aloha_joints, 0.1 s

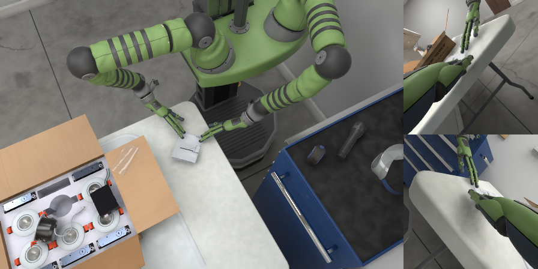R joints 93 61 -17 128 -93 -64 -46, 95 -441 715, 28 -4 -96, 90 36 25, 31, tips 63 122 84, 28 163 112, 5 175 118. L joints -28 86 7 115 -33 -38 -53, 300 -216 725, 18 -24 -96, 30 94 -18, 30, tips 63 -122 85, 27 -162 112, 5 -173 119. Torso joints 577. Camera 768 -586 2061, -37 19 -91, 46 89 0
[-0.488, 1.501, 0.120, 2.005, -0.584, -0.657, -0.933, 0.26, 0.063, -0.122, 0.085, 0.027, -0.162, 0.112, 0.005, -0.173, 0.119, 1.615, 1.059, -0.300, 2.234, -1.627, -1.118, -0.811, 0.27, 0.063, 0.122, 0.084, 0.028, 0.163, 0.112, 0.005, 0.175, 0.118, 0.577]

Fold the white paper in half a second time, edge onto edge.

[-0.528, 1.424, 0.116, 2.060, -0.531, -0.627, -0.935, 0.21, 0.063, -0.122, 0.085, 0.030, -0.156, 0.119, 0.005, -0.168, 0.124, 1.607, 1.054, -0.299, 2.244, -1.605, -1.099, -0.828, 0.24, 0.063, 0.122, 0.084, 0.028, 0.160, 0.116, 0.007, 0.170, 0.123, 0.577]
